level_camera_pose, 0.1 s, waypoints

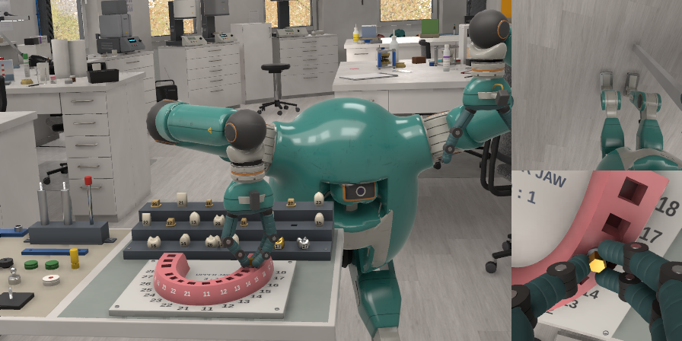R -28 449 1264, -1 100 0, 96 0 28, 3, tips 0 -12 145, 12 9 147, -12 6 146. L 426 302 1382, 0 100 0, -100 0 -3, 126, tips 0 75 145, 12 -74 147, -12 -74 147. Base. Camera 510, -1 22 97, 100 4 0
R493612566499600500596500528003t500500500i500500500m500500500 L606576596500600500400500497126t500500500i500500500m500500500 B500500500

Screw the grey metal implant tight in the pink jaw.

R493612567500600500584500445000t500515493i500489495m500491496 L607575595500600500400500497126
